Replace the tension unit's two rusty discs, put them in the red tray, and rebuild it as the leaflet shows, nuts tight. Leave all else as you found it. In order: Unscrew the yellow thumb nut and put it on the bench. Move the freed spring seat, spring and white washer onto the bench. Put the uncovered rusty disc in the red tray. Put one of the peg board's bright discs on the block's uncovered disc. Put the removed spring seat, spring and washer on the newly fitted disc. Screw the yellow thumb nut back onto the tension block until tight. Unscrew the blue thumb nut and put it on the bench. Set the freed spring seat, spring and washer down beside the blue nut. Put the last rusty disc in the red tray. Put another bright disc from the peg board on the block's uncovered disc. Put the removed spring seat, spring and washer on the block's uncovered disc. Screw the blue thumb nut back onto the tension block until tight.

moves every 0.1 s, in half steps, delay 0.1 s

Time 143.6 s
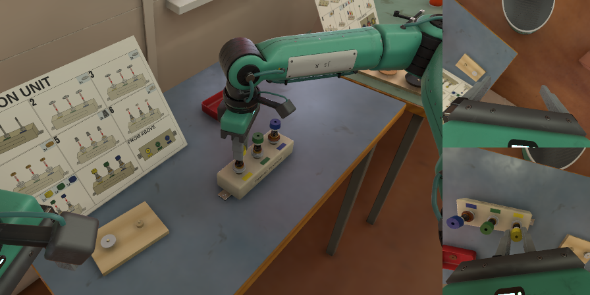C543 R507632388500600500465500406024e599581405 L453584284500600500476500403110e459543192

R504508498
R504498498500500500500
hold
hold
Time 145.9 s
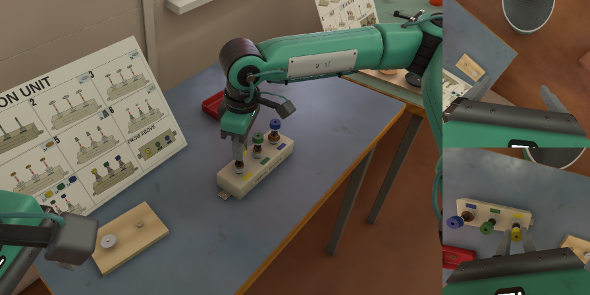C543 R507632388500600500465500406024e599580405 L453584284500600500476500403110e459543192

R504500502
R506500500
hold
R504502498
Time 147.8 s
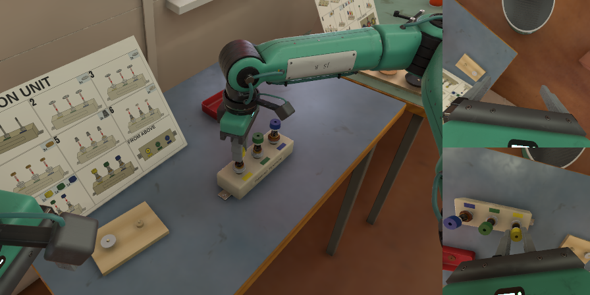C543 R507633388499600500465499406024e599580405 L453584284500600500476500403110e459543192

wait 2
R504500496
hold
R502502498
R502500500
R504500500
hold
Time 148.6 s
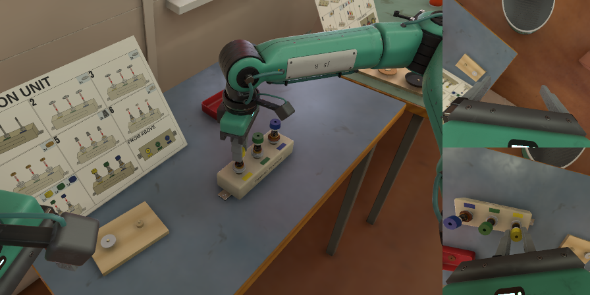C543 R507633388499600500465499406024e599580405 L453584284500600500476500403110e459543192

hold
R506502500
R508500499
R506500498500500500500
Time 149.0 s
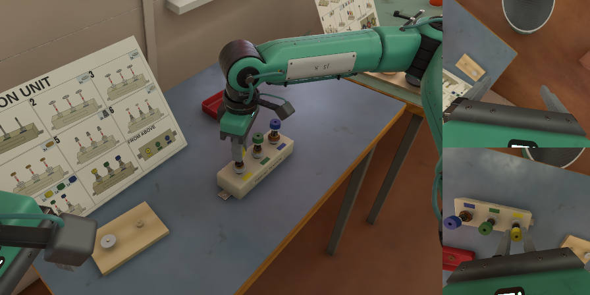C543 R507633388499600499465499406024e599581405 L453584284500600500476500403110e459543192

R506500496
hold
R506502494
hold
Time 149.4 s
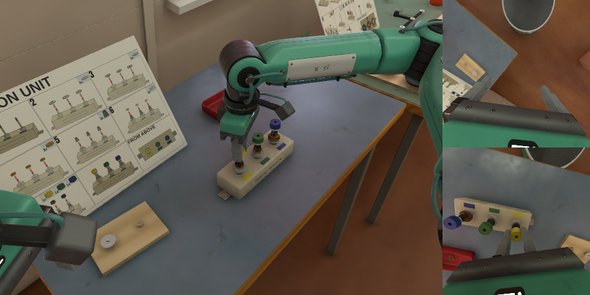C543 R507633388499600499465499406024e599583405 L453584284500600500476500403110e459543192

R505500492
R502500494
hold
R502502496
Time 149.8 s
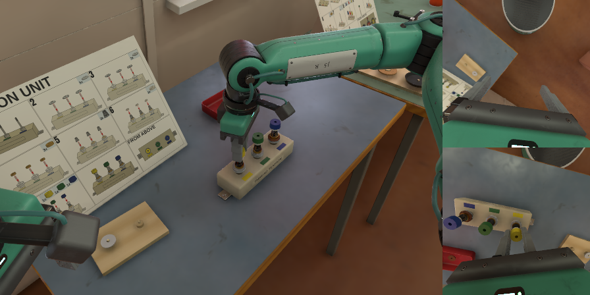C543 R507633388499600500465499406024e599579405 L453584284500600500476500403110e459543192

R502500498
hold
R504500500
hold
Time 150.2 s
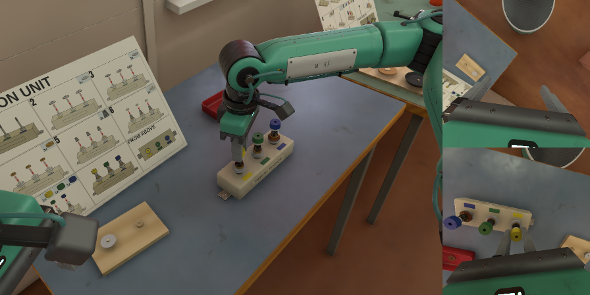C543 R507633388499600500465499406024e599578405 L453584284500600500476500403110e459543192

R504502500
R506500500
hold
R502500500
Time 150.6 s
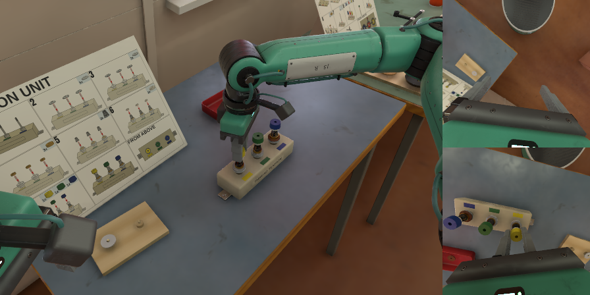C543 R507633388499600499465499406024e599582405 L453584284500600500477500403110e459543192

R504498498
hold
hold
hold
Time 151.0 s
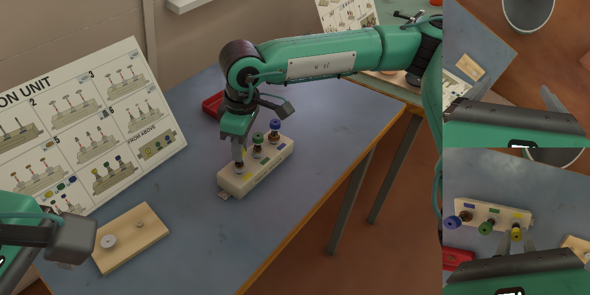C543 R507633388499600499465499406024e599581405 L453584284500600500476500403110e459543192

hold
R504498498500546500500
R504498498500592500500
R504498498500608500500e500494500
R504498498500610500500
